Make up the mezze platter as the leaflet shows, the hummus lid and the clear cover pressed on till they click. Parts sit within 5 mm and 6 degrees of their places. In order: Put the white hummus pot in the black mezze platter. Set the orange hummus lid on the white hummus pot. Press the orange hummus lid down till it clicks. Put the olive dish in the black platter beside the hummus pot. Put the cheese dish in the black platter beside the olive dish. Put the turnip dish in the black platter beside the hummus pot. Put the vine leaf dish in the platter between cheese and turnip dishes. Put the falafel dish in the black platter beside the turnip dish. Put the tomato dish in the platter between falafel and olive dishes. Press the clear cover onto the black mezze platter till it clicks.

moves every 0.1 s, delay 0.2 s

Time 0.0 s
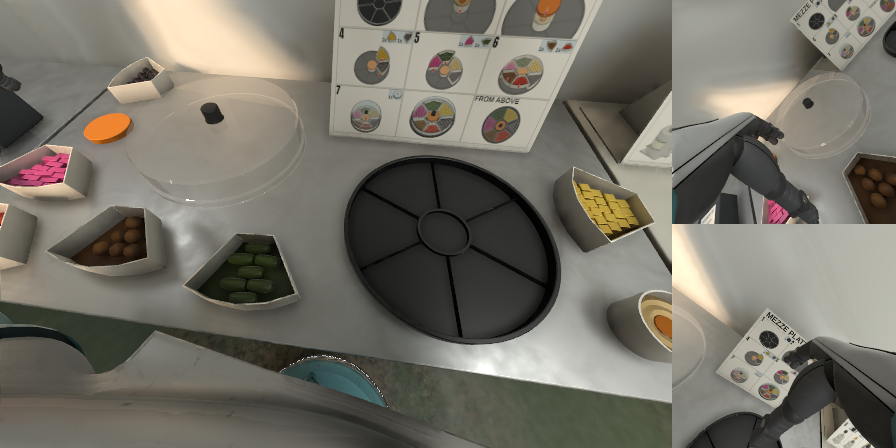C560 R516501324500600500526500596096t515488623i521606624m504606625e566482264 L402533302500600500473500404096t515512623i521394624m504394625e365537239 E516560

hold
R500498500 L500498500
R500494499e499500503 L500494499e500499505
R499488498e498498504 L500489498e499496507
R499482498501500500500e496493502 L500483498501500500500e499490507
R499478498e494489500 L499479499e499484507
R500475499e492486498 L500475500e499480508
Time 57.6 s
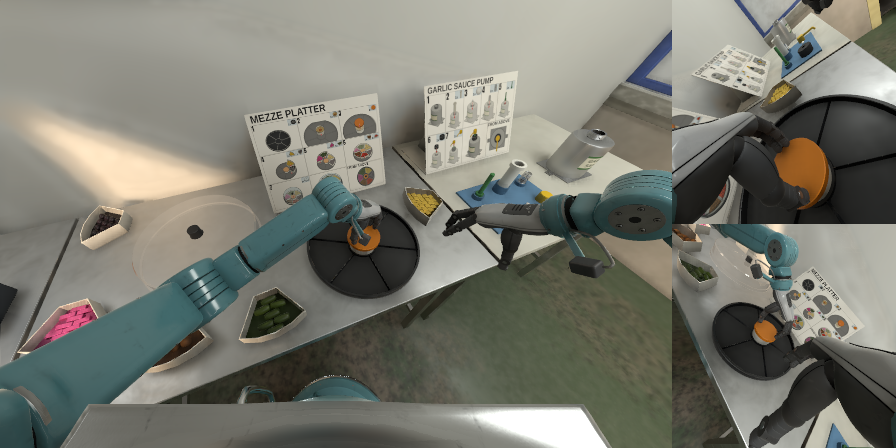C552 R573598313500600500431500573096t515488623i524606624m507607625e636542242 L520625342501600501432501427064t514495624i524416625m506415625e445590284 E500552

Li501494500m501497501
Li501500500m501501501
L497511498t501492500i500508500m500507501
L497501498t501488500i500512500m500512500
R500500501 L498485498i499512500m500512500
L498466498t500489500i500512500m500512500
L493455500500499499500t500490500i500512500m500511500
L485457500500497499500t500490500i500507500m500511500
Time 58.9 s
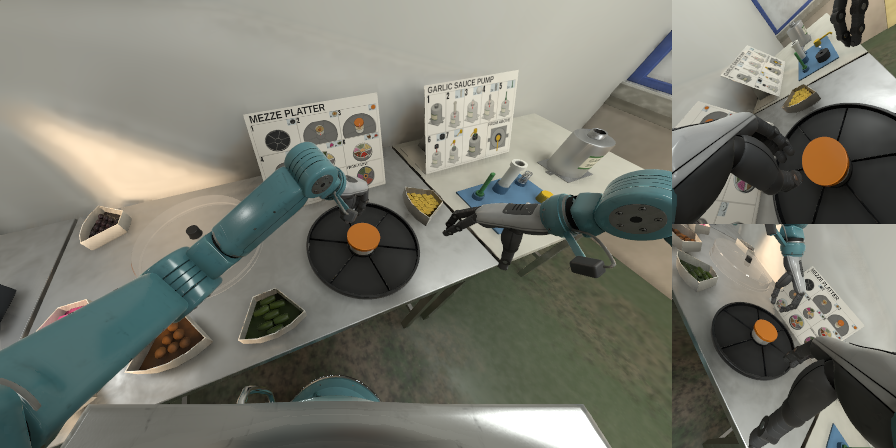C552 R573598313500600500431500573096t515488623i524606624m507607625e636542241 L505605341502600502441502419022t515473625i524437625m507435625e432588285 E500552

L448501501502487499500t499500500i500499500m500500501
L448501501501487499500t500499500m500501500
L449500502501488500500t500495499i499502500m500503499
L449500502502488500500t500500501i500499501m500501500e467498482
L449500501502488500500t500499500i500499500m500501500e467497480
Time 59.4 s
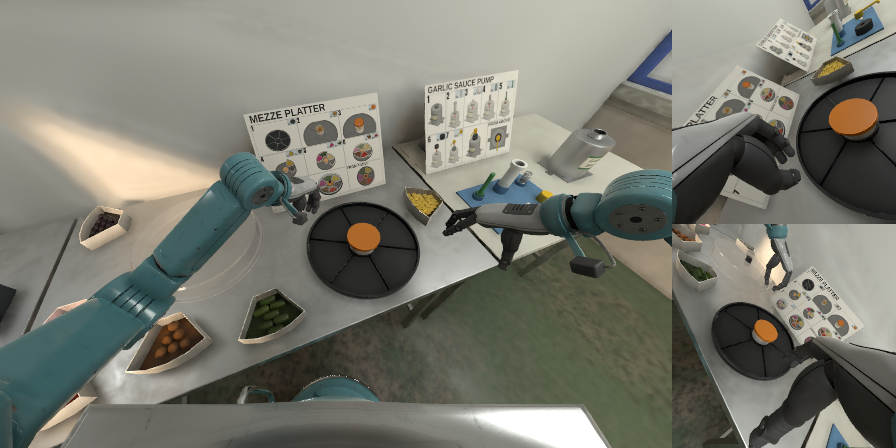C552 R573598313500600500431500573096t515488623i524606624m507607625e636542241 L477606342503600506461507408017t515470624i524438625m506438625e413591275 E500552

L449501501502488500500m500498501e469497479
L449501501502487500500m500499500
L448501502502487500500
L448500502502488500500
L449500501502488500500
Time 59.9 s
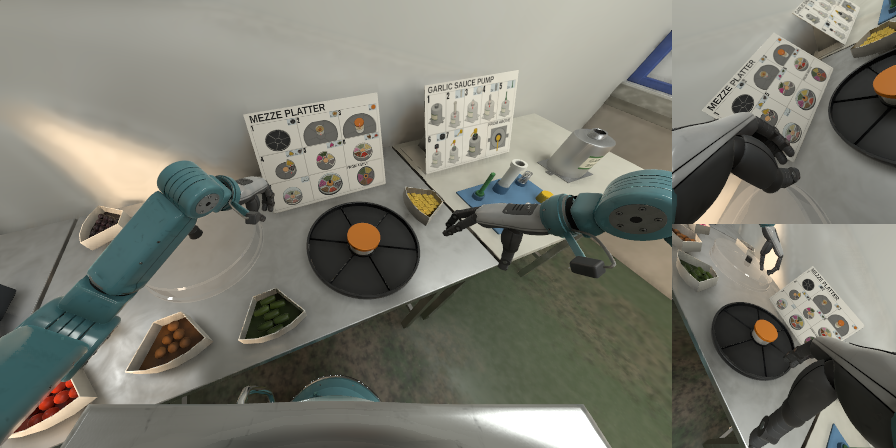C552 R573598313500600500431500573096t515488623i524606624m507607625e636542241 L450605343502599510483511402016t515468624i524437625m507438625e397589264 E500552

L449500501503487500500
L449501501503487500500
L449501501502488500500
L449501501502488501500
L449500502502488501500
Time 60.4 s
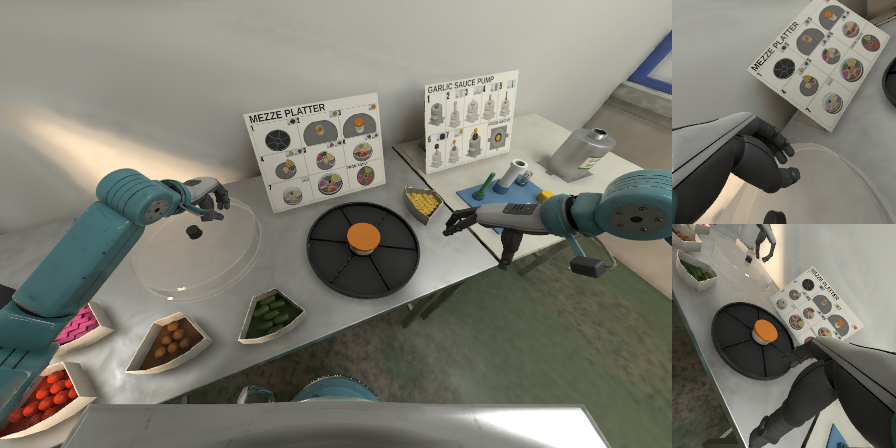C552 R573598313500600500431500573096t515488623i524606624m507607625e636542241 L422605343500599515505515401016t515468624i524437625m507438625e386584252 E500552

L449500502502487501500
L449500501502487501500
L449501501502487501500
L449500501503488501500
L449500501503488501500
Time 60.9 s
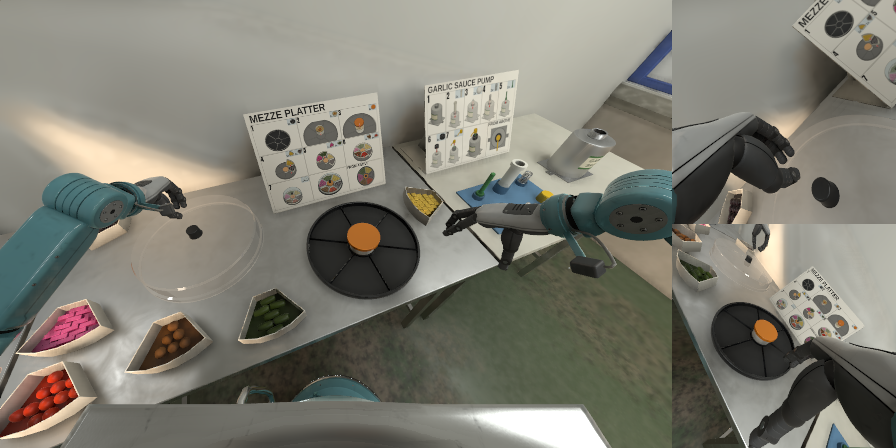C552 R573598313500600500431500573096t515488623i524606624m507607625e636542241 L395605344495598518527519406016t515468624i524437625m507438625e380580245 E500552

L449500501502487501500e494492496
L449500502502487502500
L449500502502488502500
L449501502502488502500
L449500502502487502500
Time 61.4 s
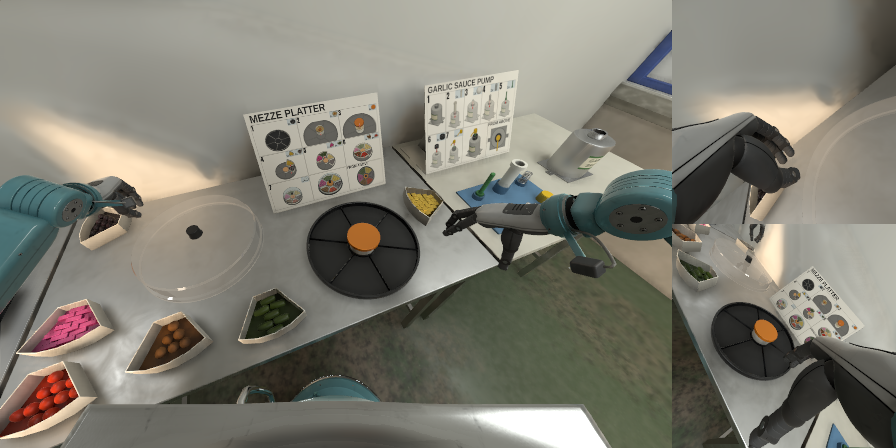C552 R573598313500600500431500573096t515488623i524606624m507607625e636542241 L367606345489597521548523415016t515468624i524437625m507438625e378577242 E500552

L450500502502487502500
L450501502502488502500
L454509501502489502500
L462519501501490501500
L477528501501494501500
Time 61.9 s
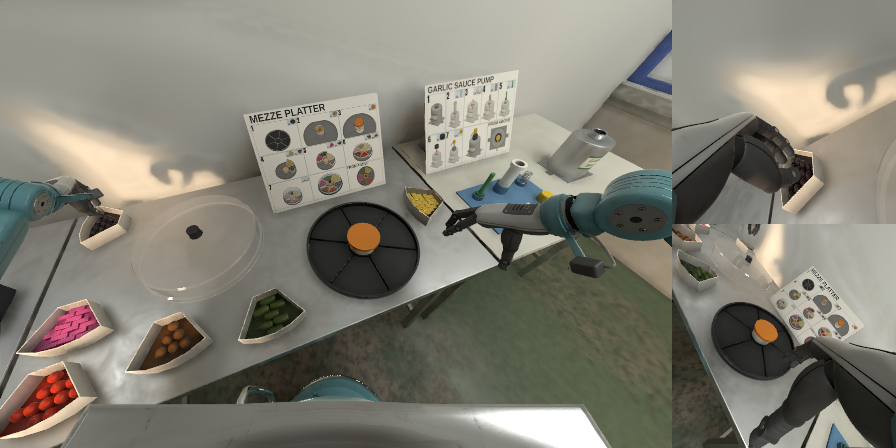C552 R573598313500600500431500573096t515488623i524606624m507607625e636542241 L340606346482596520565527429016t515468624i524437625m507438625e378576248 E500552

L491532501
L499528500
L501519500
L501510500
L500504500
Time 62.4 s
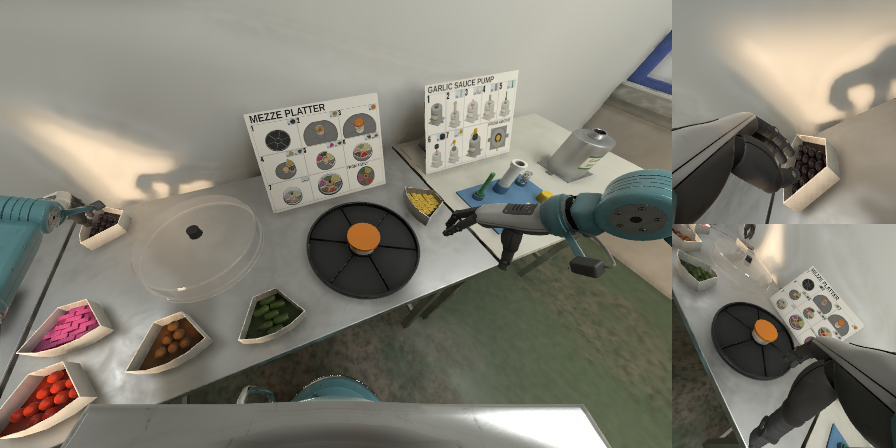C552 R573598313500600500431500573096t515488623i524606624m507607625e636542241 L331620346479596520569529434016t515468624i524437625m507438625e382580251 E500552

L500501500
hold
hold
L500507500
L500514500
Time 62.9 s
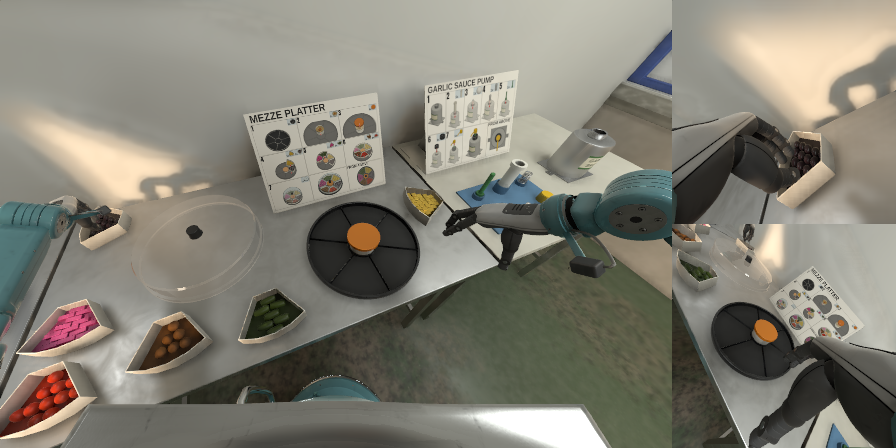C552 R573598313500600500431500573096t515488623i524606624m507607625e636542241 L331621346479596520569529434016t515468624i524437625m507438625e382580251 E500552

L501518500
L501518500
L500516500
L500512500
L500506500
